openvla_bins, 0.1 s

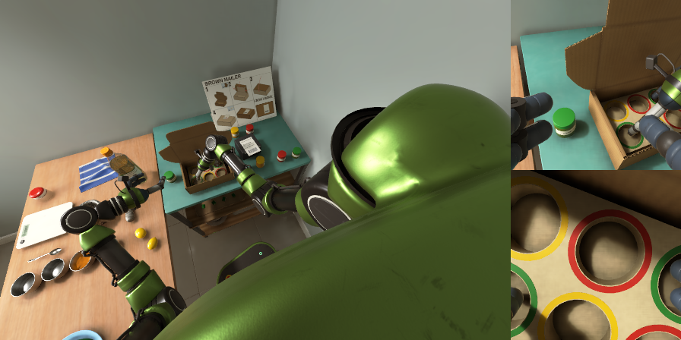R -259 5 945, -19 35 92, 66 -64 38, 112, tips 0 -65 146, 12 64 147, -12 64 146. L -403 34 676, 4 -50 87, 100 4 -2, 65, tips 0 42 145, 12 -41 147, -12 -41 147. Base. Camera 1654, 0 -50 -87

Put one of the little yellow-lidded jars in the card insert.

128 122 117 128 128 128 227 128 128 128 128 128 128 128 128 128 128 128 128 128 128 128 134 128 128 128 128 128 128 128 128 128 128 128 128
